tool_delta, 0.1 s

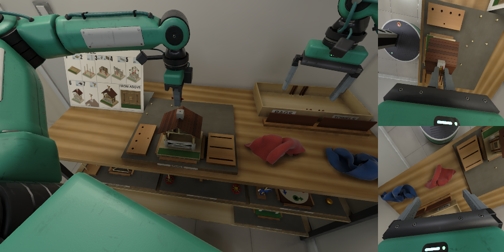R 338 260 387, 0 100 1, -90 0 44, 110. L -37 329 428, -1 100 0, 14 0 99, 12. Camera 574, 0 72 69, 100 0 0

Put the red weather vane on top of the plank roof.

R500500500 L494501508500499500488
